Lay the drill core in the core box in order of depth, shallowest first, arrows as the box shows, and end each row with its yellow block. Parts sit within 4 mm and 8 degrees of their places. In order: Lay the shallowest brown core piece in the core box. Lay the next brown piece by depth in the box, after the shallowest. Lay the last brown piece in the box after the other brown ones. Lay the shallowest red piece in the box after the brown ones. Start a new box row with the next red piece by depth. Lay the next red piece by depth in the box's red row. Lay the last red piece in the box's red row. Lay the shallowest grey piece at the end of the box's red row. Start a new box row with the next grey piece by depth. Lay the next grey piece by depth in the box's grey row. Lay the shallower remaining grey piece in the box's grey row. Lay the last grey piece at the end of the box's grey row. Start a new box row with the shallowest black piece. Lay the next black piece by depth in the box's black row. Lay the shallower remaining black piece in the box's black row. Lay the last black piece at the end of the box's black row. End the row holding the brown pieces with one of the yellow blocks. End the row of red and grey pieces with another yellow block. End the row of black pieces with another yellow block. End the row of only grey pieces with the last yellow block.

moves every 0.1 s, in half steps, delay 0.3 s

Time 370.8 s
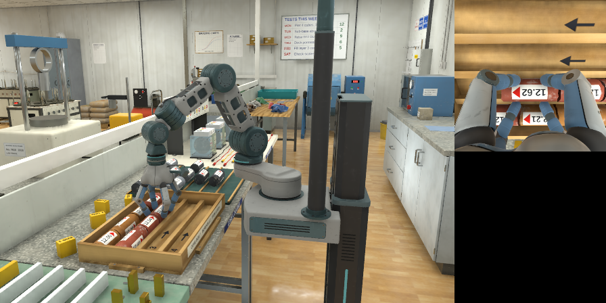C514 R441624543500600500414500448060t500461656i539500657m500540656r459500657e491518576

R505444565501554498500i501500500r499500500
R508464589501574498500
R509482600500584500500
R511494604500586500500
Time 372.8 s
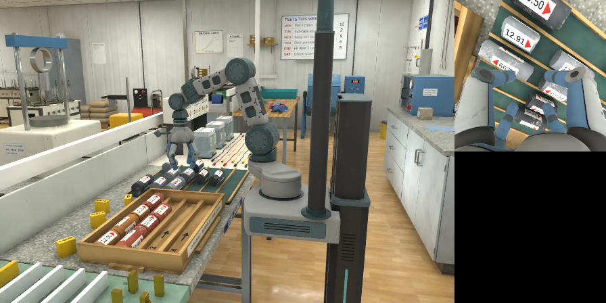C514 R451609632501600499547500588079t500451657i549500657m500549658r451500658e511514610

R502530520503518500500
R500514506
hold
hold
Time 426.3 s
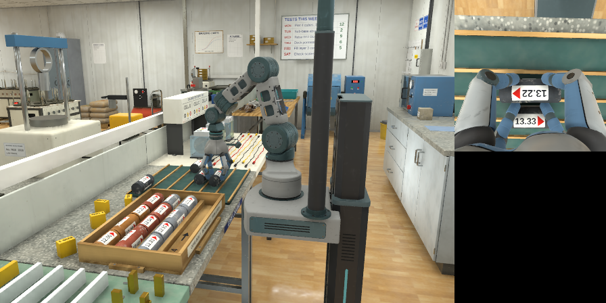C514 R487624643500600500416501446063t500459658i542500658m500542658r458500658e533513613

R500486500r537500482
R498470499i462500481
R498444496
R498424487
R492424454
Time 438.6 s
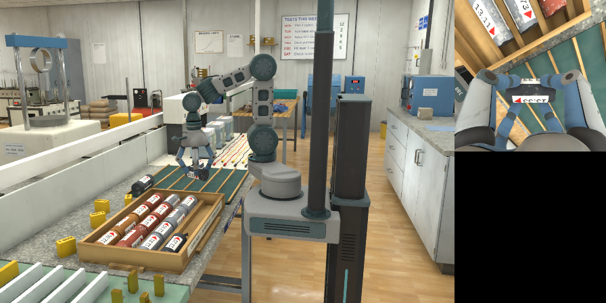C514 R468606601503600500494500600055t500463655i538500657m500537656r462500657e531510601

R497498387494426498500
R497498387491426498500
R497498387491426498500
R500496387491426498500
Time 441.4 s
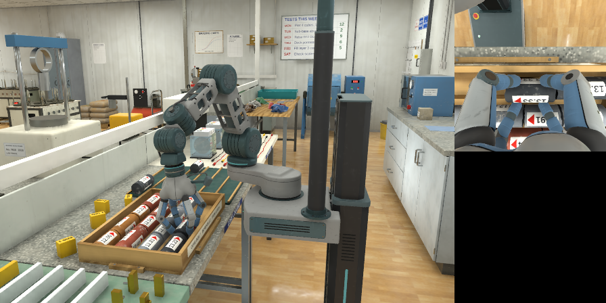C514 R465624510512599497415508449055t500463656i537500656m500537656r462500657e492519561

R500500500t500517495i470500487m500470487r530500487
R500498500t500506499i489500497m500489497r511500497
R500496500t500499500i501500500m500501500r499500500
R500494503t500497500i503500500m500503500r497500500
R500490503t500495500i505500500m500505500r495500500
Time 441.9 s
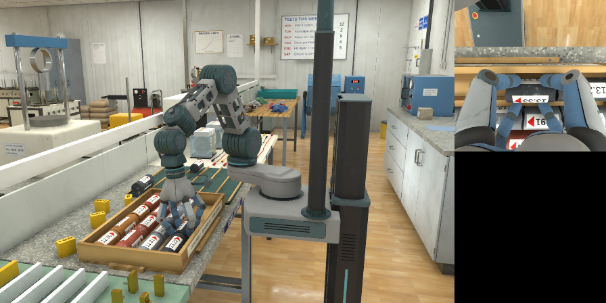C514 R466624510512599497415508449055t500463656i538500656m500537656r462500657e492519560

R498476506t500490500i509500500m500510500r491500500
R494458510t500492500
R491442535t500495501m500506500
R491438560
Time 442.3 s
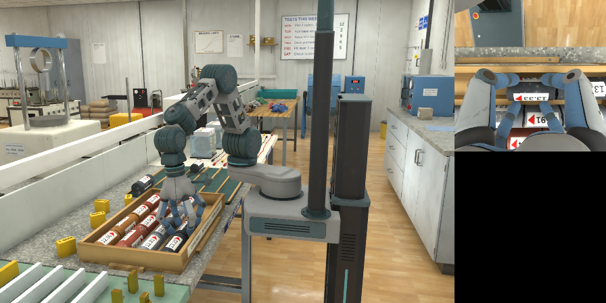C514 R466623510512599497415508448064t500458656i542500657m500542657r458500657e492518561

R494454587502500501500t500499501
R495476604
R497492611502500501500
R497498611502500501500
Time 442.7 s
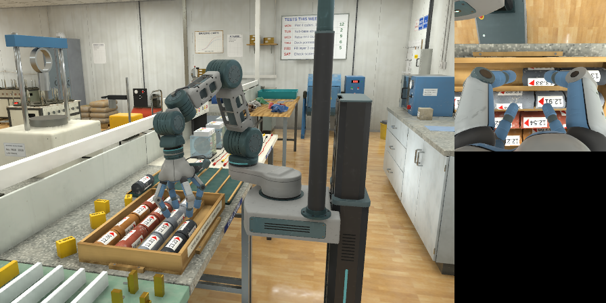C514 R464611519511599496415508449078t500452657i548500657m500549657r452500657e496515569

R499500609502500501500i501500501
R499500609503500503500
R497500611
R497500611502500501500
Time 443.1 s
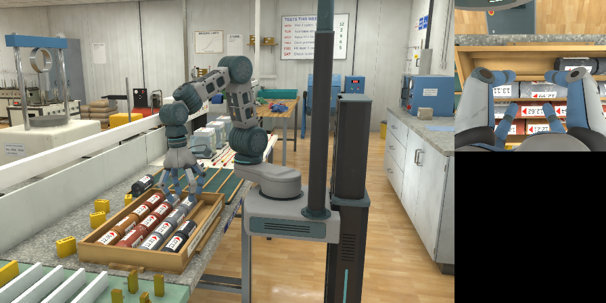C514 R463609543510599497415507448079t500451657i548500657m500549657r452500657e506512584

R497500611502500501500
R497500611503500503500
R497500611
R496500610502500504500
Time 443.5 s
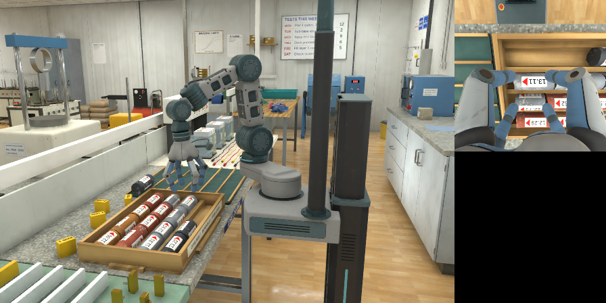C514 R463609564509600497415506448079t500451657i549500658m500549657r451500657e515511593

R496500610
R497498611
R497500611502502501500
R499500609503502503500e502508528
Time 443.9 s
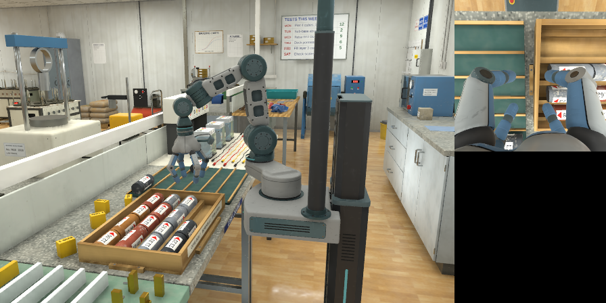C514 R463609591506600497415504448079t500451657i549500658m500549657r451500657e521510599

R497500611
R499500609503500503500
R496500610
R496500610503500503500
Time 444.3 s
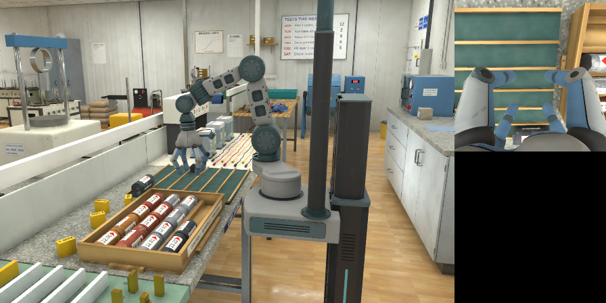C514 R462609612505600498414503449079t500451657i549500658m500549657r451500657e523511604

R497500611502500504500
R497500611
R497500611503502503500
R496500610503502503500
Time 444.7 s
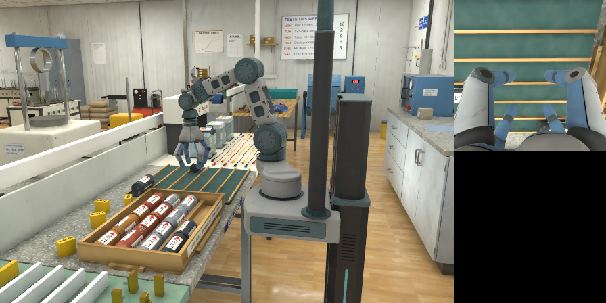C514 R462609638504600499414502449079t500451657i549500658m500549657r451500657e520514611

R496500610
R496502610503500503500
R495512604
R496522594503500503500e480544554
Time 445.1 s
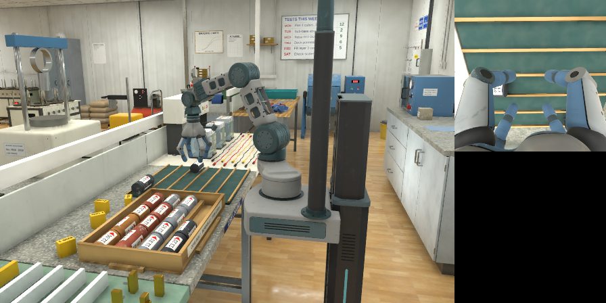C514 R462609662502600499414501449079t500451657i549500658m500549657r451500657e515518621

R497534566
R499538536
R495524512
R497508500502500501500
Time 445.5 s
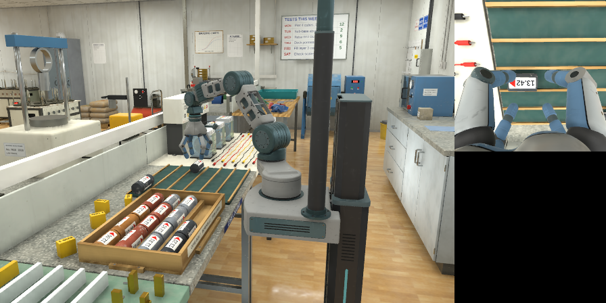C514 R462612684501600499414501449079t500451657i549500658m500549657r451500657e510526634

R498500499
hold
hold
hold
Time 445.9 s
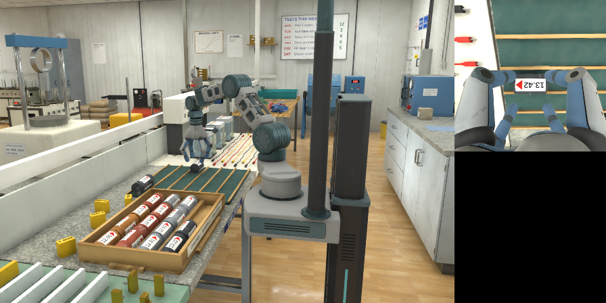C514 R462617687500600500414500449079t500451657i549500658m500549657r451500657e509529637

R500518500
R500534500500502500500
R500538500
R501530498
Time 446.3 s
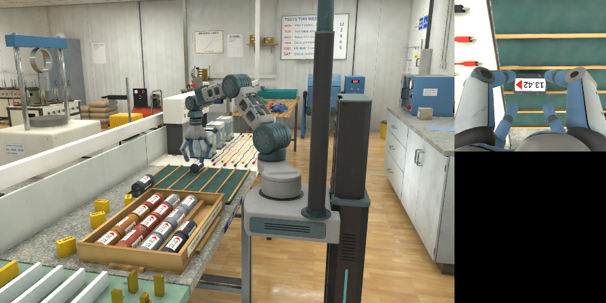C514 R461617687500600500414500449079t500451657i549500658m500549657r451500657e509529637

R501518498
hold
hold
hold
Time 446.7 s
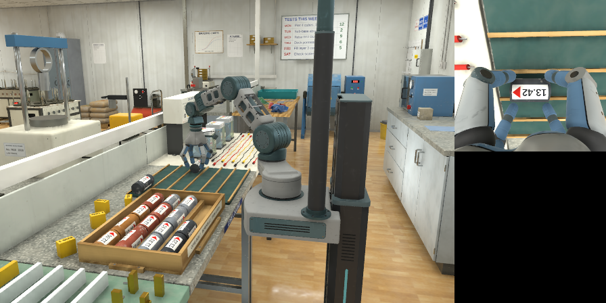C514 R462624687500600500413500450079t500451657i549500658m500549657r451500657e508531638

Rt500505500i494500500m500496501r504500501
hold
Rt500505500m500496500r504500500
Rt500505500i494500500m500495500r505500500
Rt500505500i494500500m500495500r505500500
Rt500505500i494500500m500495500r505500500
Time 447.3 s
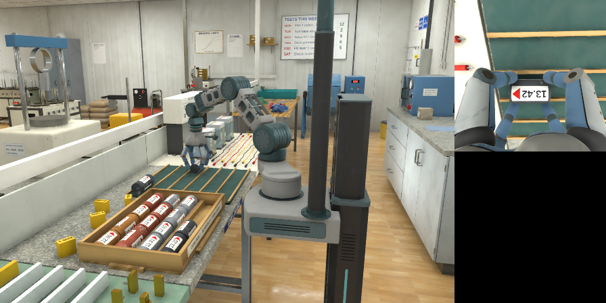C514 R462625687500600500413500450072t500455657i545500658m500546658r454500658e508531638

Rt500504499i492500498m500493498r507500498
Rt500515495i476500491m500476492r524500492
Rt500524490i462500482m500462483r538500483
Rt500526488i459500479m500459480r541500480
R500492500t500525490r539500481
R499480502t500523490m500461481
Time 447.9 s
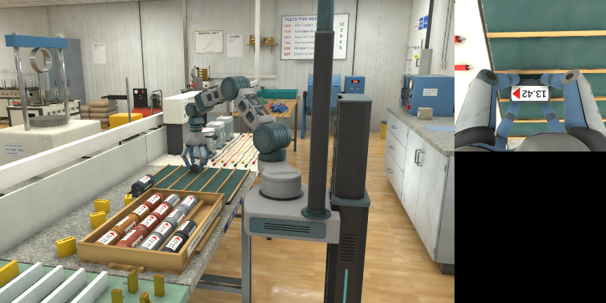C514 R462625687500600500413500450062t500461657i539500657m500541657r459500657e508531638

R498458499t500522491
R500432494i462500480
R502422473
R504432440
